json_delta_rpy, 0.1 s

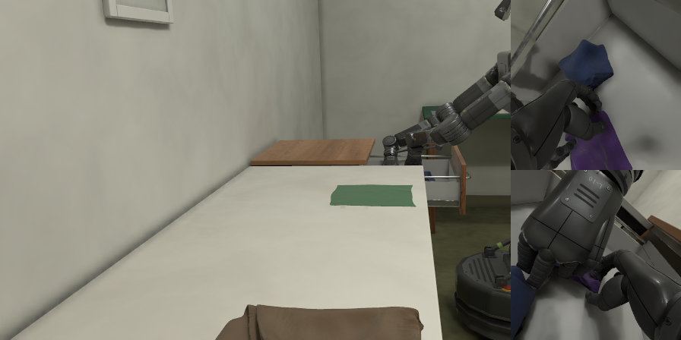R 526 -71 625, -4 29 -96, 1 96 29, 26, tips 15 26 124, 23 67 125, 6 67 125, -10 40 66, -21 39 59. L 434 -71 624, 8 28 -96, 0 96 28, 26, tips 15 -26 124, 23 -67 125, 7 -67 126, -10 -40 66, -21 -39 59. Base. Camera 458 2283 1227, 29 -93 -21, -96 -29 -7

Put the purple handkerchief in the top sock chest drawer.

{"right": {"position": {"x": 0.6, "y": -1.3, "z": 3.3}, "rotation": {"roll": -0.5, "pitch": 0.2, "yaw": -0.2}, "grip": 0.27}, "left": {"position": {"x": -0.6, "y": -1.1, "z": 3.9}, "rotation": {"roll": -0.5, "pitch": 0.2, "yaw": 0.0}, "grip": 0.26}}
